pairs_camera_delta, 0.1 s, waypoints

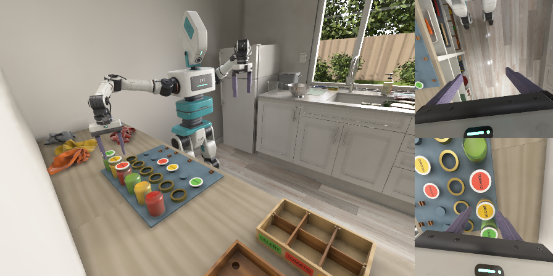R -456 79 924, 7 91 41, -89 25 -39, 73. L 211 -272 1135, 7 91 41, 71 -34 62, 128. Base. Camera 1419, -7 -91 -42

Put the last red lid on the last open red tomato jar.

R: position x=+36 y=-19 z=+7 rotation rx=+0.2 ry=+0.6 rz=+0.4 grip=+7 | L: position x=+0 y=+0 z=+0 | base forward=+0 left=+0 turn_left=+0.0
